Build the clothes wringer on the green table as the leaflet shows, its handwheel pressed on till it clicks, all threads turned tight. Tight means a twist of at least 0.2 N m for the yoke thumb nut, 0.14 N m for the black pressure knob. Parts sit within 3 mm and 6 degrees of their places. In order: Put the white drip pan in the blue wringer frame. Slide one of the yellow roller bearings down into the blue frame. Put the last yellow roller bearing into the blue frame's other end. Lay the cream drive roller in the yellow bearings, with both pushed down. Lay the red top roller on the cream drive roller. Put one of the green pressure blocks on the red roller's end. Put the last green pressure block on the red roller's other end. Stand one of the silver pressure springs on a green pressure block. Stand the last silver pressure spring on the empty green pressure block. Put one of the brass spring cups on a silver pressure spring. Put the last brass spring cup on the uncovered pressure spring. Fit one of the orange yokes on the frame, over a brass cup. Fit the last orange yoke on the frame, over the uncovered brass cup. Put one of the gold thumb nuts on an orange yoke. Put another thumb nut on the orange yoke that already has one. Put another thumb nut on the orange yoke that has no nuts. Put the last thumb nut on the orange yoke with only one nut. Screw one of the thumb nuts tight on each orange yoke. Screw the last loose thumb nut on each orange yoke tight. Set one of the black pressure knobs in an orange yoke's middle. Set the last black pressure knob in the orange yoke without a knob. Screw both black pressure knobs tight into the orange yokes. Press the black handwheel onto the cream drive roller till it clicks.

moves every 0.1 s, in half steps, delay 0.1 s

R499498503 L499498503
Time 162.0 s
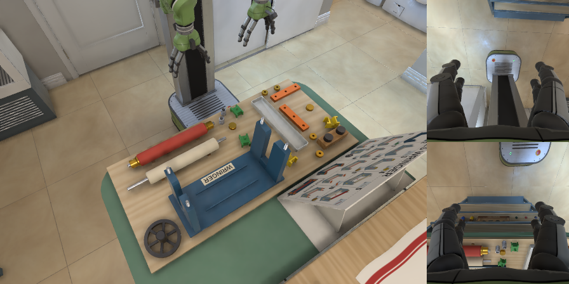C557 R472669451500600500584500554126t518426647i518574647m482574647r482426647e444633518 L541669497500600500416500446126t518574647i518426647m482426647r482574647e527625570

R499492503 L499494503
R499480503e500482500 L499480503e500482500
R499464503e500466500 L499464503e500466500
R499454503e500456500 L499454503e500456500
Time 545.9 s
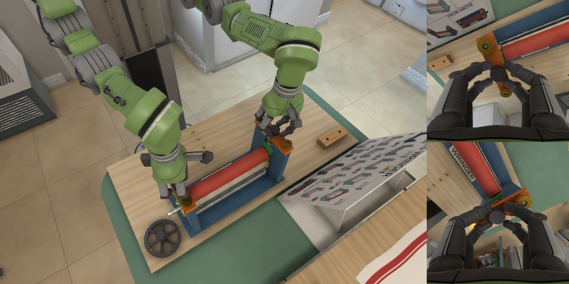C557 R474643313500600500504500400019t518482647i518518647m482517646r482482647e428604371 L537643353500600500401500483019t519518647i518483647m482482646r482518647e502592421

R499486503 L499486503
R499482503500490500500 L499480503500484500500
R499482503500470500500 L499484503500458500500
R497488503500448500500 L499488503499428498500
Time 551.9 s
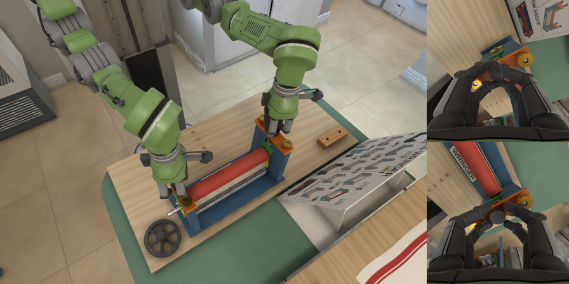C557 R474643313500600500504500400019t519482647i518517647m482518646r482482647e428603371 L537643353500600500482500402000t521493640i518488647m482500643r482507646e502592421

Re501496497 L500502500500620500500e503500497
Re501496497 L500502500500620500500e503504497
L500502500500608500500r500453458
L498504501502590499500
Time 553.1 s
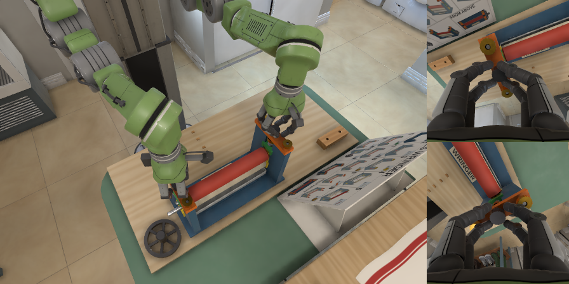C557 R474643313500600500504500400019t519482647i518517647m482518646r482482647e428603372 L538643352500600500401500483017t519516646i518483647m482484646r482517647e502590421

Lt499500500m500501500r500500499
Lt500495499
Lt501495499
hold
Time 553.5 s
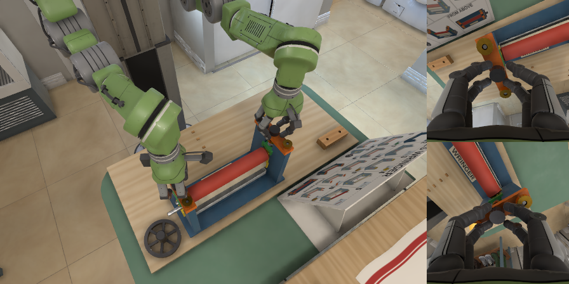C557 R474643313500600500504500400019t519482647i518517647m482518646r482482647e428603372 L537643352500600500401500483020t518519647i518483647m482482647r482517646e502590421

Lr500500501
hold
hold
hold
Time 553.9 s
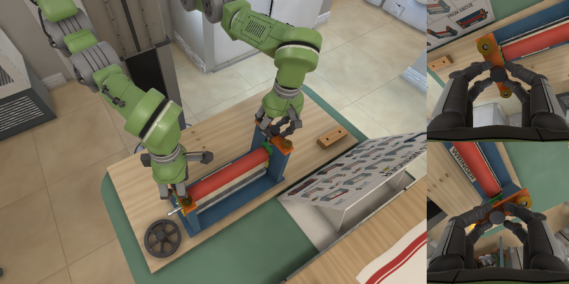C557 R474643313500600500504500400019t519482647i518517647m482518646r482482647e428603372 L537643352500600500401500483019t519518646i518483647m482482647r482517647e502590421

hold
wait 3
R498486501 L499488503e502502495
R496470500498498501500 L496474502500498500500e504498494
R481446495498488501500e503482497 L493448499500490500500e502486490
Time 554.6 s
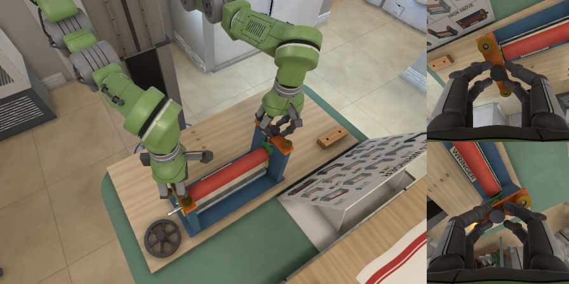C557 R474640313500600499504499400019t519482647i518517647m482518646r482482647e428600372 L537641352500600500402500483019t519518646i518483647m482482647r482517647e502591421

R461430486500476500500t500497500i500503500m500503500r500497500e501494491 L485426496500476500500e500470485
R432442473502458499500t500492500i500509500m500508500r500492500 L467424484500444500500
R406460460502444499500t500486500i500514500m500514500r500486500 L446434471500410500500
R393486455501436502500t500483500i500517500m500517500r500483500 L434458463500390500500
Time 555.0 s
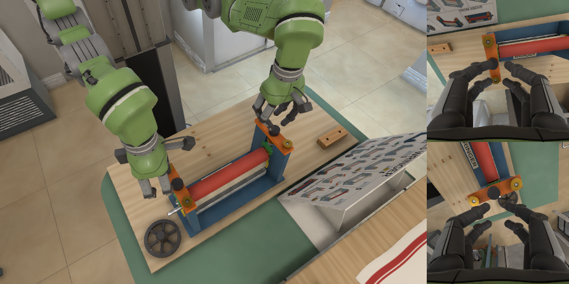C557 R461629308501600500532499405033t519475647i518524647m482524646r482476647e422594369 L531626349500600500416500446019t519518646i518483647m482482647r482517647e501585417

R392496453498432501500t500482500i500519500m500519500r500481500 L432474459500386500500
R393504455500432500500t500482500i500519500m500519500r500481500e476496491 L433490461500384500500e480500469
R396508456501434502500t500482500i500520500m500519500r500481500 L437498464498384501500e477496473
R396510456501434502500t500482500i500519500m500519500r500481500e480496485 L439504465498384501500e477498473
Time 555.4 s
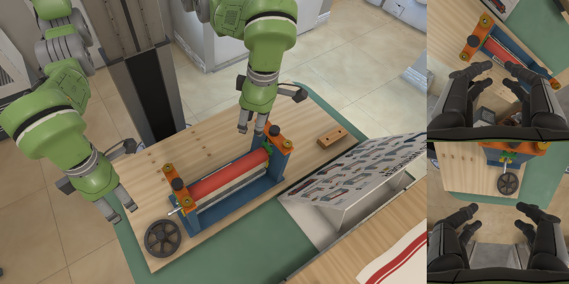C557 R438629297501600500573500431077t519453647i518546647m482546647r482454647e413592366 L517623340501600500484500401019t519518646i518483647m482482647r482517647e496585411

R402512459498436501500t500483500i500518500m500518500r500482500 L437508466498384501500e478502470
R419512468498448501500i500512499 L437510464498384501500e476504469
R442510477500462500500r500493499 L435510465498384501500e478506468
R472506490500480500500 L437514466498384501500e478504468
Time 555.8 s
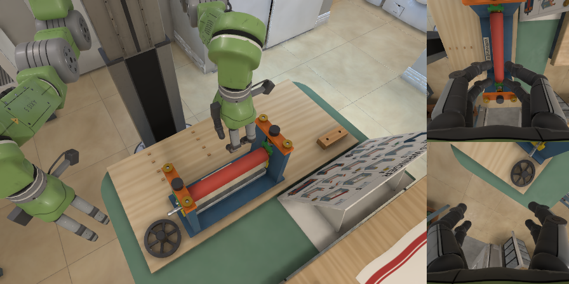C557 R421632289501600500593499464111t519436647i518563647m482563647r482437647e406591362 L504625332501600500563499422019t519518646i518483647m482482647r482517647e491585405

R493500499e498476501 L439516465499382503500e475514463
R502496504499500503500 L439516465499382503500e476514465
L440518467498384501500
L437520466498384501500
